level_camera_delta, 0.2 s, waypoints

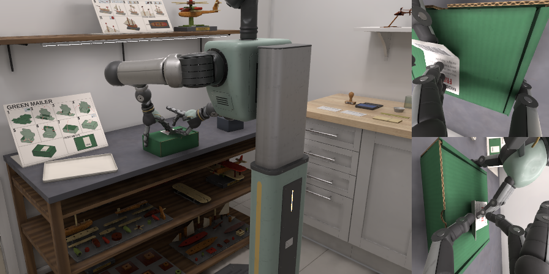R -152 506 1725, -80 48 36, -36 -86 36, 19, tips 0 -20 145, 23 103 129, 0 17 147, -23 95 135. L -247 553 1725, 22 95 22, -71 31 -63, 126, tips 0 78 145, 23 -74 147, 0 -75 147, -23 -75 146. Base. Camera 1423, 0 31 95, 100 1 0

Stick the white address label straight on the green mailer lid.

R500500501500500500499t500502500i500500500m500500500r500505496 L500507499497500503492t500495502i500515504m500504501r500506503 B500500500
